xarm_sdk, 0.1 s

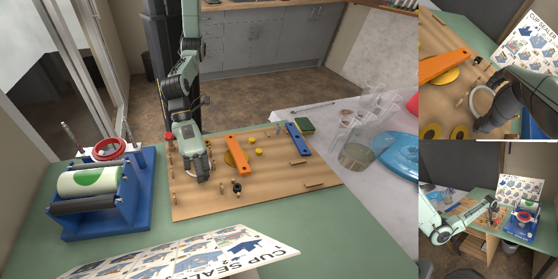R 490 -296 807, 1 -1 -100, 95 -32 1, 97, tips 19 -3 149, 30 113 150, 9 114 150, -13 48 80. Camera 851 -519 1328, -57 44 -69, 62 79 -1
arm.set_servo_cartesian([489.8, -296.1, 806.7, 179.3, 0.1, 71.4])
arm.set_gripper_position(719)
arm.move_thumb(19.1, -2.9, 149.0)
arm.move_index(30.4, 113.0, 150.1)
arm.move_middle(8.6, 114.4, 149.6)
arm.move_ring(-13.3, 48.2, 79.8)

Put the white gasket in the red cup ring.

arm.set_servo_cartesian([488.9, -295.5, 803.8, 179.6, 0.0, 71.4])
arm.set_gripper_position(594)
arm.move_thumb(19.1, 0.5, 148.9)
arm.move_index(30.4, 109.3, 150.1)
arm.move_middle(8.6, 109.7, 149.6)
arm.move_ring(-13.3, 48.4, 79.5)
